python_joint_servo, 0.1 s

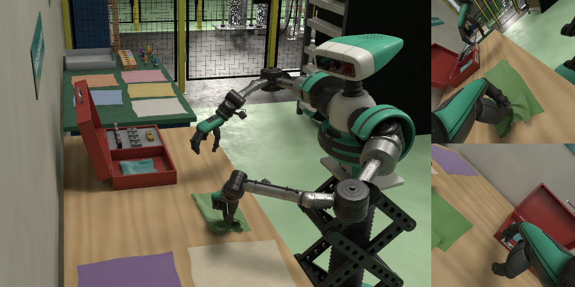R joints 83 76 -76 126 -125 60 -132, 507 -236 130, 11 1 -99, 98 16 11, 56, tips 15 12 125, 24 82 126, 6 83 125, -10 40 66, -22 39 59. L joints 74 44 -72 86 105 -66 -58, 519 104 37, -1 -4 -100, 1 100 -4, 0, tips 15 -35 125, 24 -50 125, 7 -48 125, -10 -43 56, -22 -42 50. Torso joints 228. Base. Camera 978 1469 951, -26 -87 -41, -96 28 2
right.servo_j([1.451, 1.327, -1.332, 2.193, -2.177, 1.039, -2.305])
right.gripper.move(0.056)
right.move_thumb(0.015, 0.012, 0.125)
right.move_index(0.024, 0.082, 0.126)
right.move_middle(0.006, 0.083, 0.125)
right.move_ring(-0.010, 0.040, 0.066)
right.move_little(-0.022, 0.039, 0.059)
left.servo_j([1.288, 0.764, -1.251, 1.499, 1.839, -1.158, -1.012])
left.gripper.move(0.000)
left.move_thumb(0.015, -0.035, 0.125)
left.move_index(0.024, -0.050, 0.125)
left.move_middle(0.007, -0.048, 0.125)
left.move_ring(-0.010, -0.043, 0.056)
left.move_little(-0.022, -0.042, 0.050)
torso.move(0.228)
base.move(0.000, 0.000, 0.000)

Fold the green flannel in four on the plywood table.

right.servo_j([1.463, 1.396, -1.311, 2.190, -2.088, 1.031, -2.394])
right.move_thumb(0.015, 0.012, 0.124)
right.move_little(-0.021, 0.039, 0.060)
left.servo_j([1.275, 0.767, -1.248, 1.484, 1.841, -1.150, -1.029])
left.move_thumb(0.020, -0.073, 0.106)
left.move_index(0.019, -0.033, 0.117)
left.move_middle(0.004, -0.031, 0.115)
left.move_little(-0.021, -0.041, 0.051)
